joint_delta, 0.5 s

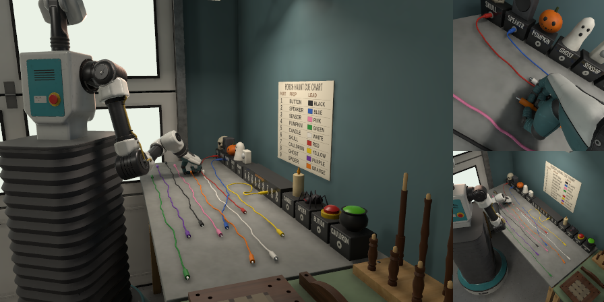R joints -12 17 113 -11 -69 68, 391 -354 -4, 20 15 -97, 59 -81 0, 2, tips 18 34 106, 18 58 108, 7 44 74, -10 40 66, -21 40 59. Torso joints 327. Base. Camera -1123 -885 419, 96 23 -19, 23 -97 -2

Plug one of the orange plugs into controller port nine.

R500506518507481498498t501508497i501492496m500500494r500500494l501500496 B500500500
